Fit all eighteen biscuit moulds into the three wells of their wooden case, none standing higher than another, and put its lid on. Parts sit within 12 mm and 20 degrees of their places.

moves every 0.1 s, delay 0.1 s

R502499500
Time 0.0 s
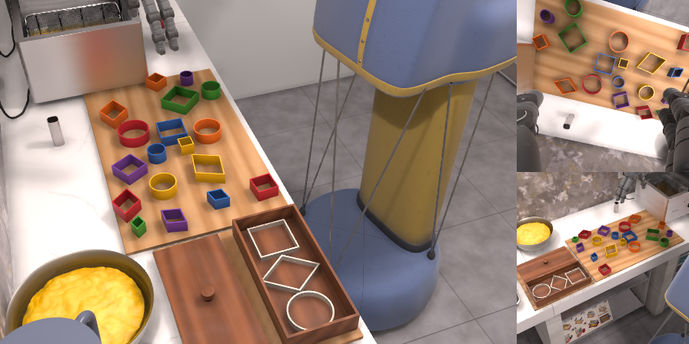C543 R440659544500600499552499415152t500408677i515590678m485590678e436545652

B499503500
B496510499
B492520498
B488530496
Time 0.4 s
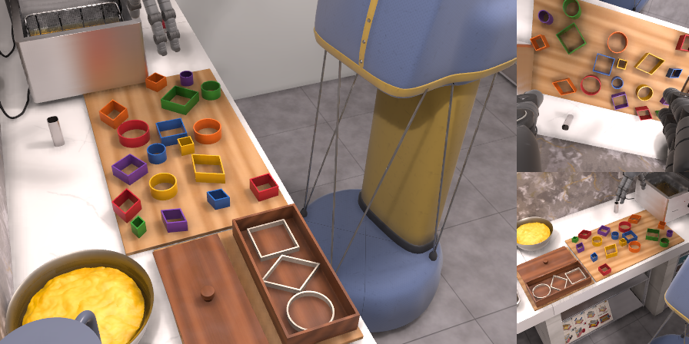C543 R442659543501600499552499414152t500408677i515590678m485590678e439545649

R504497497 B485539495
B482547495
B479554494
B477559493
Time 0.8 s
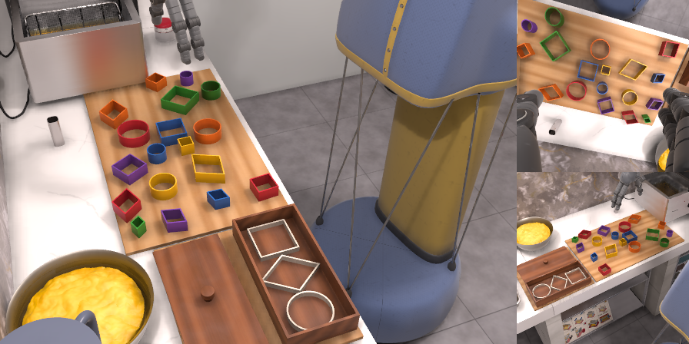C543 R456658533500600499551499414152t500408677i515590678m485590678e451544642

B476563493
B475564493
B475565493
B476563493
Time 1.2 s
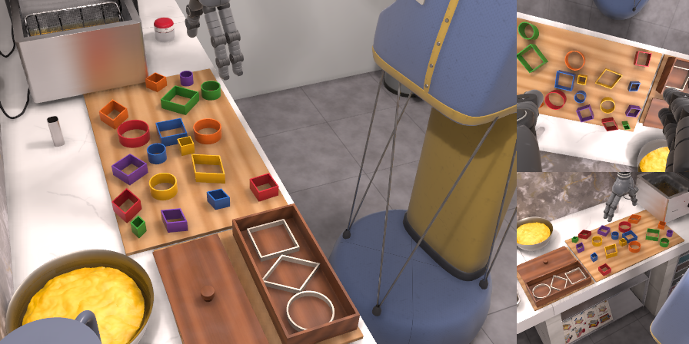C543 R477659519500600499549499413152t500408677i515590678m485590678e474545628

B477559494
B479553495
B482547495
B485539495
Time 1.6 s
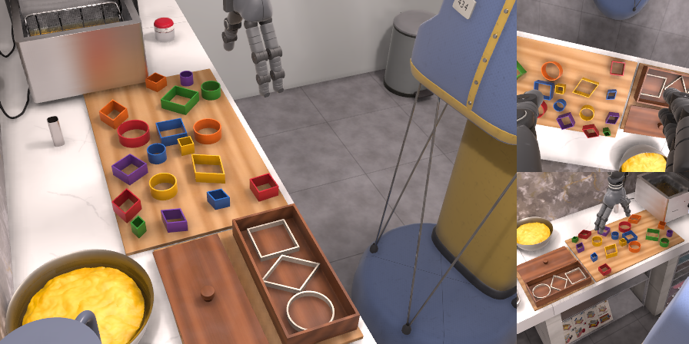C543 R498658503500600499547499412152t500408677i515590678m485590678e499545611

B488530497
B492519498
B496509499
hold
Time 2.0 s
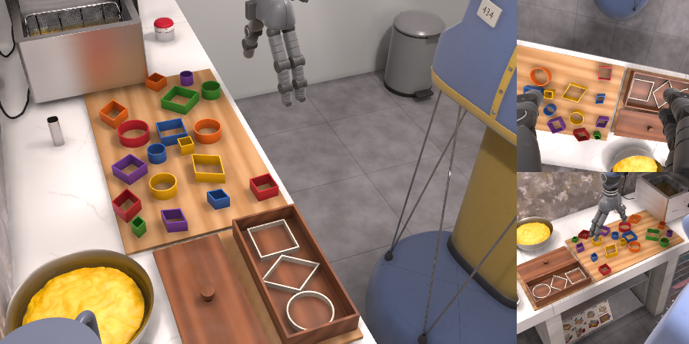C543 R505658498500600499546499411152t500408677i515590678m485590678e507545606

hold
hold
hold
R499501496t500502500i500498500m500498500
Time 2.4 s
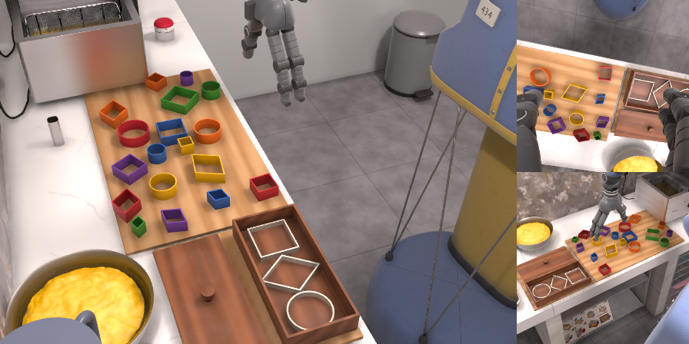C543 R504659499500600499546499411152t500408677i515590678m485590678e507545606

R493506495t500511500i500489500m500489500
R485513492500497500500t500512500i500488500m500488500
R479517489500493500500t500510499i500490499m500490499
R477520488500487500500t500508499i500490499m500490499e491510484
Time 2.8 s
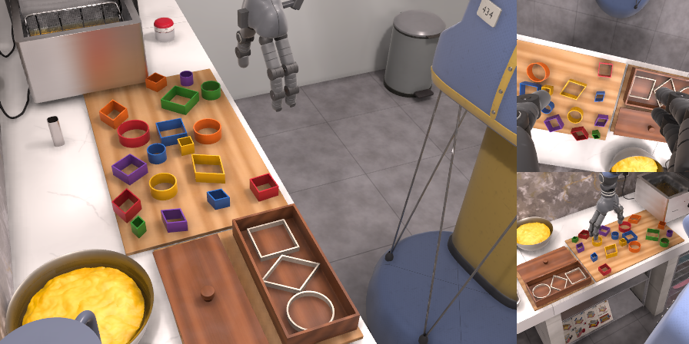C543 R500663496500600499549499413137t500419677i515579679m485579679e506547604

R478518487500483500500t500506500i500489500m500489500e493508483
R478518487500481500500t500506500i500488500m500488500e493509483
R478518487500480500500t500507500i500488500m500488500e493510483
R478518488499481501500t500507500i500488500m500488500e493510483
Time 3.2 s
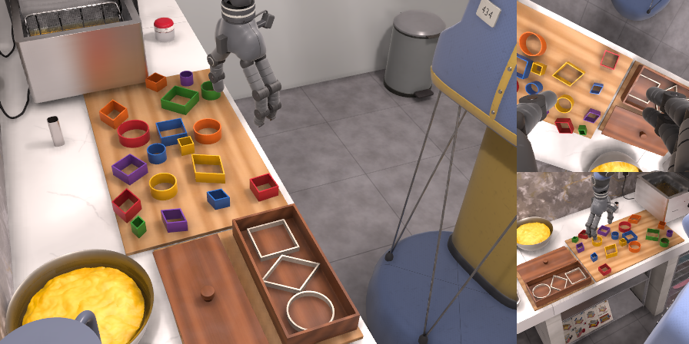C543 R489671491502600500569499428115t500428677i515565678m485565678e502550596

R478519488499481501500t500508500i500488500m500488500e493510483
R478518488500481500500t500508500i500488500m500488500
R477518487500480500500t500509500i500488500m500488500e489519483
R478518487500481501500t500509500i500488500m500488500e485526486
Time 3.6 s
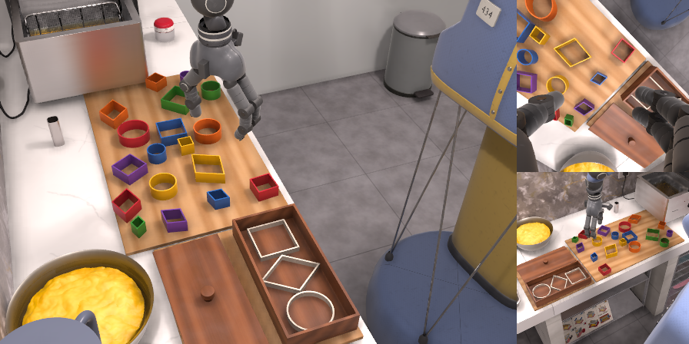C543 R479680486502600500587498450090t500438677i515550678m485550678e500553588

R478519488499481501500t500510500i500488500m500488500e488522485
R477519488499481500500t500509500i500488500m500488500e491519483
R478518488500481500500t500511500i500489500m500489500e489524484
R478517487500481500500t500512500i500495500m500495500e489524482
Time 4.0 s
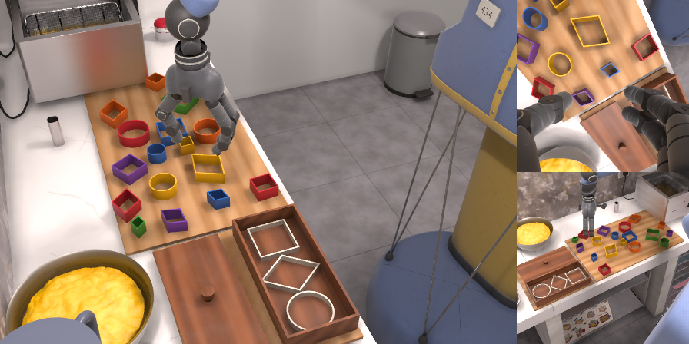C543 R468688481503600500597498477064t500449677i515536678m485536678e496562581

R478518487500480501500t500512500i500496500m500496500e492520480
R478519488500480501500t500512500e491524482
R478519488499481500500t500503499i500496499m500496499e492524482
R477519488499481500500t500509497i500491498m500491498e495520479
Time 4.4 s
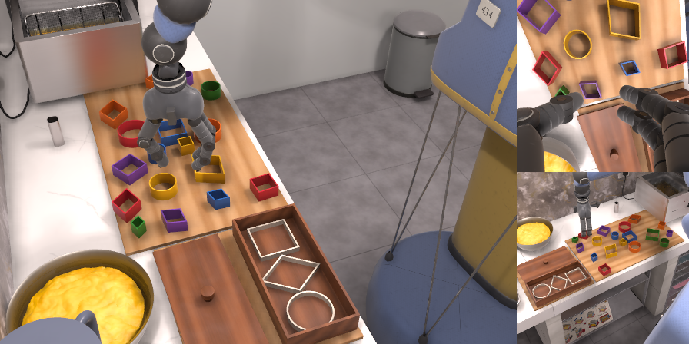C543 R457698475503600501600497509044t500464677i515530678m485530678e491573572

R477518487500481501500t500503500i500499500m500499500e495522478
R478517487500481501500t500509498i500496499m500496499e493527479
R478518487500481500500t500500501i500505501m500505501
R477518488499481500500
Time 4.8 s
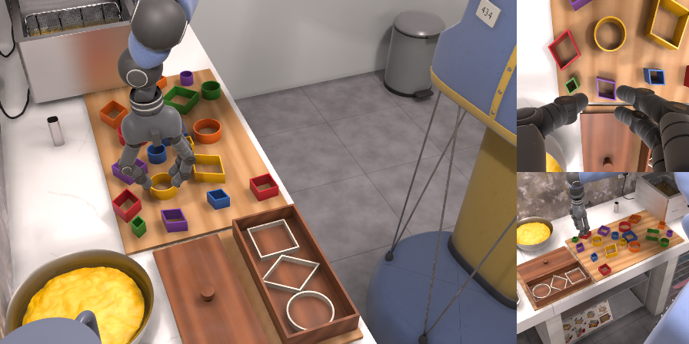C543 R447706470503600502593496537033t500471675i515526677m485526677e489582562

R478517487499481500500e497525477
R479517489500481500500e498526477
R481517490500483501500e500522476
R486511492500487501500e501516482
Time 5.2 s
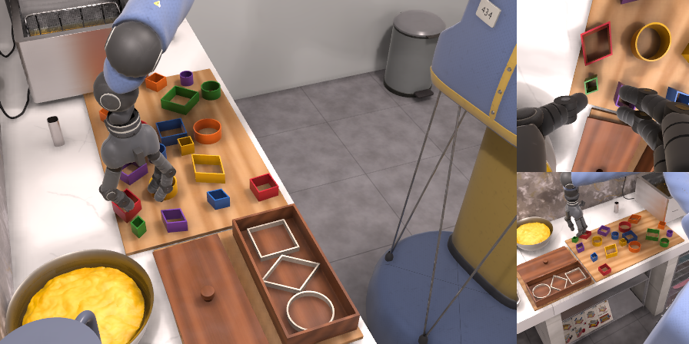C543 R438713466503600503581496559040t500468676i515530678m485530678e489588555

R492506494500492501500e500514489
hold
hold
R501498500
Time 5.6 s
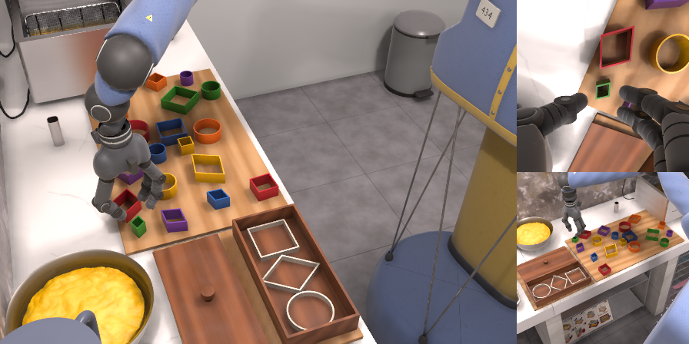C543 R435716464502600503575496566040t500468676i515530678m485530678e489592550

R501498500500500500500
hold
R501500500t500503500i500496500m500496500
R501506500t500504500
